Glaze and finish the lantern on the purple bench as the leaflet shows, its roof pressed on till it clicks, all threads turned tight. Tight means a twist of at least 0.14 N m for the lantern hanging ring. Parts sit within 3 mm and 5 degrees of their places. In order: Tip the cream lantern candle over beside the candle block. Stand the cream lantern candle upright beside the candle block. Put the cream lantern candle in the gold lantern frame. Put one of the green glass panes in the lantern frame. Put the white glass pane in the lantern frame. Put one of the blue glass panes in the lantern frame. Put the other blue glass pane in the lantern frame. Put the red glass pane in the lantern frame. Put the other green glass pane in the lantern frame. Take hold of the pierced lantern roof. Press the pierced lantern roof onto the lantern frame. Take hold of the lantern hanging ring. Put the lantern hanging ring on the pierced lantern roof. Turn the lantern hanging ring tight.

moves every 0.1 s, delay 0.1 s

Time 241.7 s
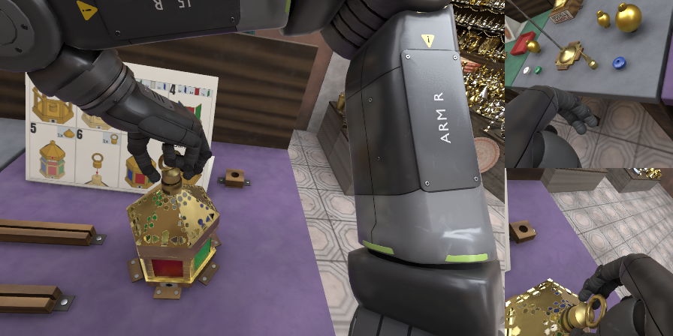C539 R484560318500600500582500557029t515524624i524569625m506569625r490541560l478539554e537499321 L372565233500600500572500430048t515485625i524422626m506422625r490459566l478461559e402542143 E454530

R502499500500447500500
R502499499500448500500r500500502l500500502
R502500500500448500500r500500502e540520516
R501500500500448500500l501500502
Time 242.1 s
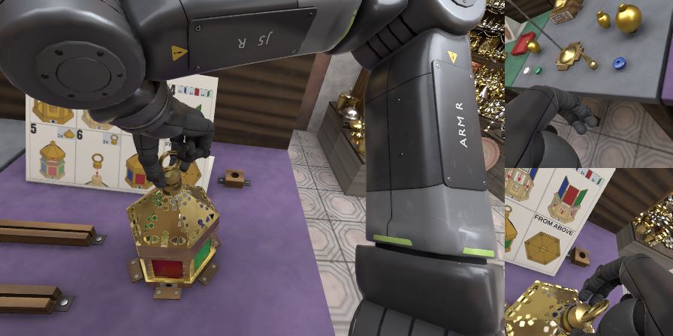C539 R484560318500600500523500597030t515524624i524569625m507569625r490541564l478539557e549504326 L372565233500600500572500430048t515485625i524422626m506422625r490459566l478461559e402542143 E454530

R501499500500447500500r500499501e547530515
R502499500500447500500
R502499500500447500500l500500501
R502500500500447500500e540541509
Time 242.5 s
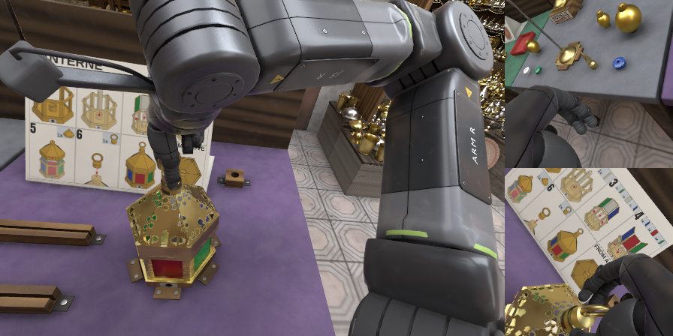C539 R484560318500600500452500588030t515524624i524569625m507569625r490540566l479539559e566515332 L372565233500600500572500430048t515485625i524422626m506422625r490459566l478461559e402542142 E454530

R502500500499449500500t500503500i500498500m500497500
R502499500499456501500t500505500i500496500m500495500
R501499500499466501500
R500499500500481501500t500504500i500496500m500495500
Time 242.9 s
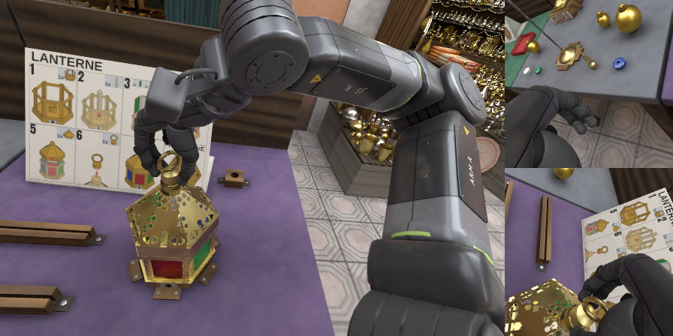C539 R484560318500600501407500538025t515527624i524567625m507567625r490540566l478539559e579530335 L371565233500600500572500430048t515485625i524422626m506422625r490459566l478461559e402542142 E454530

R501499499500494500500t499499500i500496500m499500500
R501499499500501500500i500496500m500501500
R501499499499504500500t500504499i500499500m500498499
R501499499500512500500t501510498i499497499m500495499r500500498l501500498e498493499
